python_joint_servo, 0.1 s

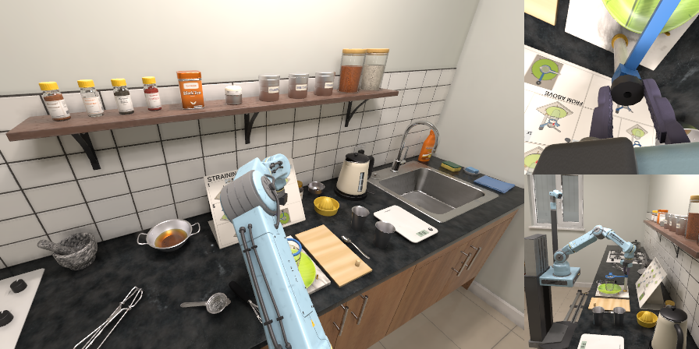R joints -3 53 -45 72 13 82 76, 646 -207 177, 0 -1 -100, -61 79 -1, 32. Torso joints 575. Base. Camera 21 144 730, 79 -38 -48, -43 -90 0
arm.servo_j([-0.056, 0.918, -0.791, 1.258, 0.228, 1.438, 1.322])
arm.gripper.move(0.032)
torso.move(0.575)
base.move(0.000, 0.000, 0.000)

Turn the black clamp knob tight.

arm.servo_j([-0.111, 0.953, -0.922, 1.290, 0.331, 1.473, 1.708])
arm.gripper.move(0.000)
